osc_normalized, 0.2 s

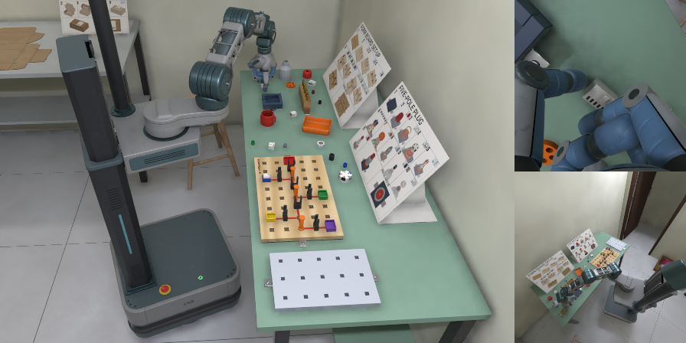R 573 334 23, 0 0 -100, 27 96 0, 46, tips 0 -32 157, -15 0 129, 0 33 157, 23 0 97. Base. Camera -128 -1264 1042, 29 69 -66, 92 -38 1

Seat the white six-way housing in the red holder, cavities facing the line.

[0.000, 0.000, 0.000, 0.000, 0.000, 0.000, 0.55, 0.000, 0.053, 0.005, 0.000, 0.000, 0.000, 0.000, -0.035, 0.003, 0.000, 0.000, 0.000, 0.000, 0.000, 0.000]
